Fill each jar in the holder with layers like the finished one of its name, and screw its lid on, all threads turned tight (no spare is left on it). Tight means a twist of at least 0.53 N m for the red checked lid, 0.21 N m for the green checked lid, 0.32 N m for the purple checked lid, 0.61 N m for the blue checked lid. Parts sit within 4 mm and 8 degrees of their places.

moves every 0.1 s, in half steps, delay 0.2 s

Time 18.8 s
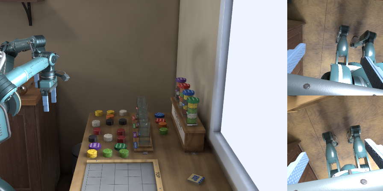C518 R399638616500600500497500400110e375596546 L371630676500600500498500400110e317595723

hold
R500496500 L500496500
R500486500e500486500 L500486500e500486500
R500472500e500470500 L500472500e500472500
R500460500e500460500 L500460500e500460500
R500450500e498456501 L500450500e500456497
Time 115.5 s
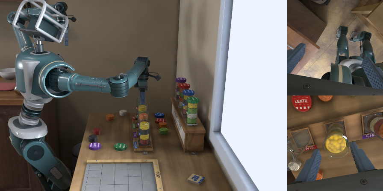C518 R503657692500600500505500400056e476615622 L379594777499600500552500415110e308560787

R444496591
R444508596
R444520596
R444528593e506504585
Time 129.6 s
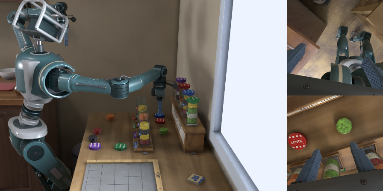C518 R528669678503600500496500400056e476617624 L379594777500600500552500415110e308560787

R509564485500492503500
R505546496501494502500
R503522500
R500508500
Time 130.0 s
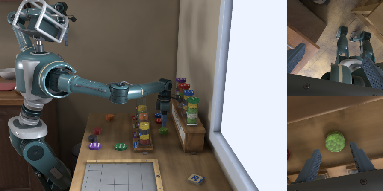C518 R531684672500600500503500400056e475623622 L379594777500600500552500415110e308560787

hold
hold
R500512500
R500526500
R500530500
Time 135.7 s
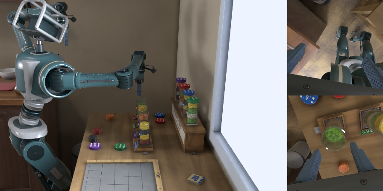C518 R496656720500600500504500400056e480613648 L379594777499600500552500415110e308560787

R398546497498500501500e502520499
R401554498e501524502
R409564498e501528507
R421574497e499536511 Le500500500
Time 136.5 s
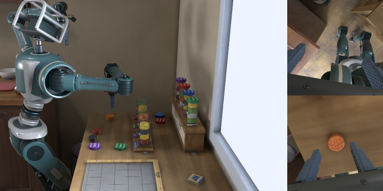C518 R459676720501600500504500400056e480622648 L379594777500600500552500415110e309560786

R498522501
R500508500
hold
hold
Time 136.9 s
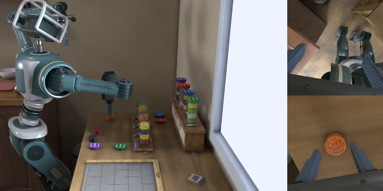C518 R456686720500600500504500400056e479627649 L379594777499600500552500415110e308560787

hold
R500512500
R500522500
R500526500
R501522502
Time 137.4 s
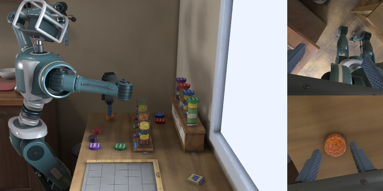C518 R456687720500600500504500400056e479628648 L379594777500600500552500415110e308560787

R501514502
hold
hold
hold
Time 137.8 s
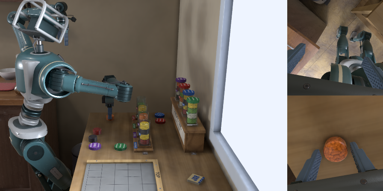C518 R456691720501600500504500400056e479630649 L379594777499600500552500415110e308560787

R499500498500500500484
hold
R500500500
hold
R500488500
R502468499
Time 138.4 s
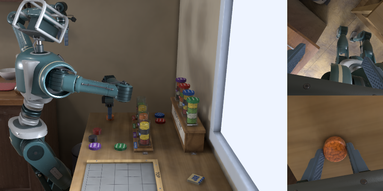C518 R456691720501600500504500400043e479630648 L379594777499600500552500415110e308560787

R507442499
R516418500
R527404502
R538402500
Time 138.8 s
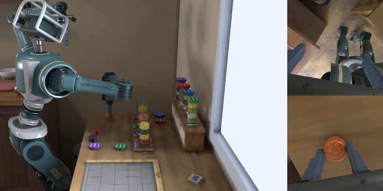C518 R457685720500600500504500400042e479627648 L379594777499600500552500415110e308560787

R554410500
R567418500
R578430502
R588440504
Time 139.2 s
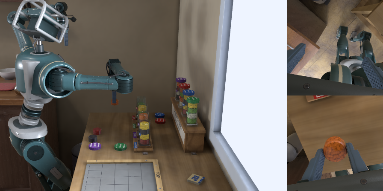C518 R465665720500600500504500400042e480617647 L379594777499600500552500415110e308560787

R595452503
R599462502
R597478502502500499500
R584496502
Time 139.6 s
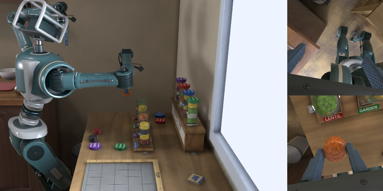C518 R483652720500600500504500400042e480612647 L379594777500600500552500415110e308560787

R562514501
R534526501
R514524502
R503514500
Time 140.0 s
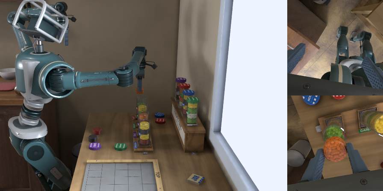C518 R500650720499600500504500400042e480611650 L379594777500600500552500415110e308560787

R500504500
hold
hold
R498514501
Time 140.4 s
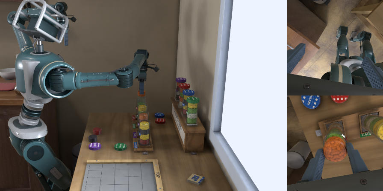C518 R502654720500600500504500400042e480612650 L379594777500600500552500415110e308560787

R497528500
R497532500
R500524500
R500512500
hold
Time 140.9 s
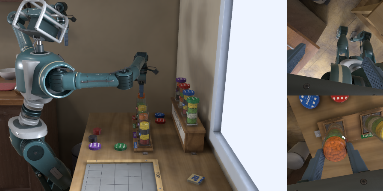C518 R501658720500600500504500400042e480614649 L379594777499600500552500415110e308560787

hold
R500500500501500502529
hold
hold
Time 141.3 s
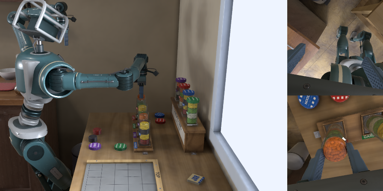C518 R501660720500600500504500400042e480615649 L379594777499600500552500415110e308560787

hold
hold
hold
R501498502
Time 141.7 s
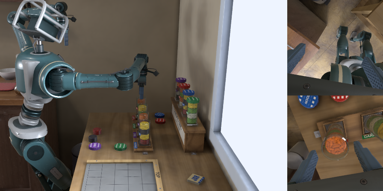C518 R501660720499600501504501400071e480615649 L379594777499600500552500415110e308560787

R505482503499500498500
R513468507
R535470518501498494500
R555484530501500492500
R574510541500500487500
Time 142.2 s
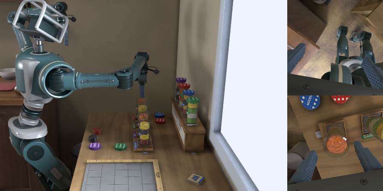C518 R503656721500600500504500400071e480613650 L379594777499600500552500415110e308560787

R583532546500500484500
R578556543500500484500
R567572536502500483500
R552588527502500483500
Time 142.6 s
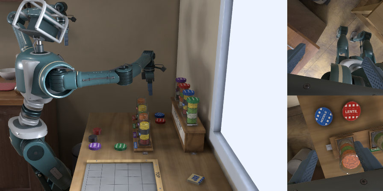C518 R517658729508600500505500400071e479612662 L379594777500600500552500415110e308560787

R539594520503500485500
R524590514502500486500
R513580507501500489500
R505560503501500492500
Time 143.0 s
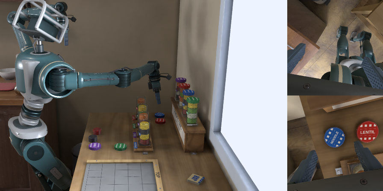C518 R528674734518598501504500400071e477619671 L379594777500600500552500415110e308560787

R503540500
R501520502
hold
R500500500
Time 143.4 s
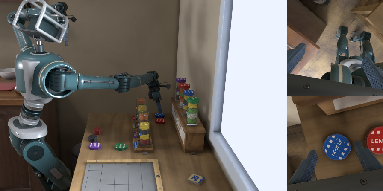C518 R530687735524597501505500400071e476625672 L379594777499600500552500415110e308560787

hold
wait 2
R499514498
R497526497
R497532497
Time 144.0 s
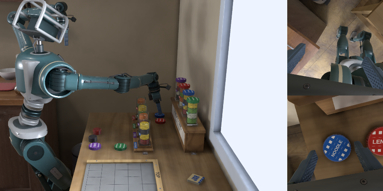C518 R530688735524597501505500400071e476626672 L379594777499600500552500415110e308560787

R499524498
R499516498
hold
R500500500
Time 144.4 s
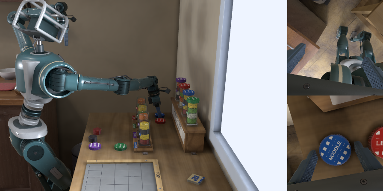C518 R529694735524597501505500400071e475628672 L379594777499600500552500415110e308560787

hold
R500498500500500500460
R500498500500500500460
R500500500500500500460
R500500500500500500460
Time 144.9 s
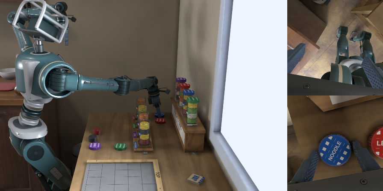C518 R529694735524597501505500400062e475629672 L379594777499600500552500415110e308560787

R500496500500500500490
R500478500500500500490
R500454497500500497490
R497426490
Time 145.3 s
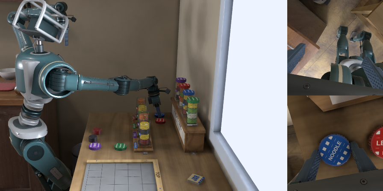C518 R529694735524597501505500400058e475629672 L379594777499600500552500415110e308560787

R495406481499502496500
R493398469499504496500
R491400456499502496500
R485410440499502496500
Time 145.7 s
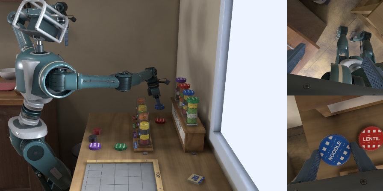C518 R529677732527596501504500400058e478622667 L379594777499600500552500415110e308560787

R482420427499502496500
R480436414499502496500
R479448407499502496500
R477462401499502496500
